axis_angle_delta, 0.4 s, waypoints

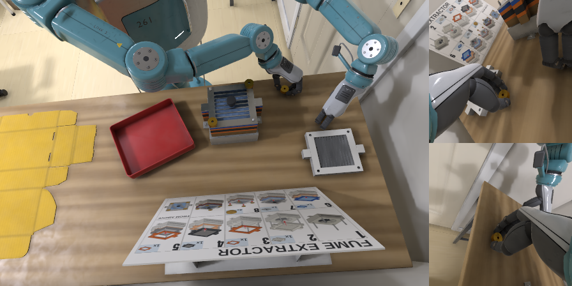R 495 227 16, 0 0 -100, 83 55 0, 17, tips 15 30 124, 24 61 125, 6 62 125. L 646 253 16, 0 0 -100, -35 94 0, 17, tips 15 -30 124, 24 -62 125, 6 -63 125. Base. Camera 782 -166 705, -35 14 -92, 55 83 -9

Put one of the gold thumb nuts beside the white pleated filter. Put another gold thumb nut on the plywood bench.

right position: 0.0 0.0 -0.1; gripper: 2.0; thumb: 0.0 -0.1 0.0; index: 0.0 0.2 0.0; middle: 0.0 0.1 0.0
left position: 0.0 0.0 0.0; gripper: 2.0; thumb: 0.0 0.2 0.0; index: 0.0 -0.1 0.0; middle: 0.0 -0.1 0.0
base: 0.0 0.0 0.0
